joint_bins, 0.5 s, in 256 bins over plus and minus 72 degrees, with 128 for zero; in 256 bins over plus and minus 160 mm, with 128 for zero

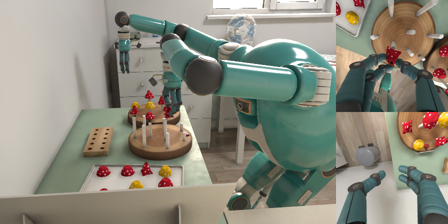R joints 107 98 -62 75 100 -104 -68, 506 -526 202, -1 0 -100, 29 96 0, 28, tips 0 -23 146, 12 22 146, -12 22 146. L joints 126 34 -69 101 -79 96 17, 412 -56 149, 1 1 -100, 19 -98 -1, 10, tips 0 16 145, 12 -20 147, -12 -2 146. Torso joints 349. Base. Camera 677 874 528, -24 -90 -37, -96 27 -1

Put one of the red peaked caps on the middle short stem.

128 128 128 128 128 128 128 56 128 128 128 128 128 128 128 128 128 128 108 122 134 121 121 147 0 128 128 128 128 128 128 128 128 128 128 128 128 128
